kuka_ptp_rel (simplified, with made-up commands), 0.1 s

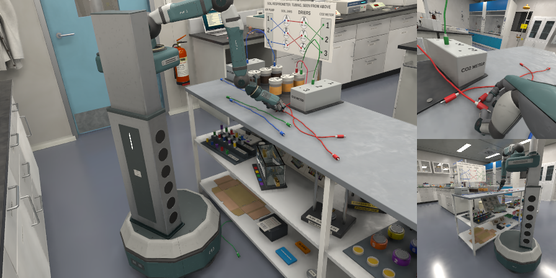R joints 60 70 105 -42 46, 369 -472 808, 52 -5 -85, -9 -100 0, 10, tips 17 29 106, 18 65 108, 6 44 74. Torso joints 762. Base. Camera -1040 -1136 1437, 71 55 -44, 58 -81 -8

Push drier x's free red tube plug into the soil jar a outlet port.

PTP_REL {A1 -0.08, A2 0.52, A3 -0.61, A4 0.09, A5 0.06}
GRIP(10.4)
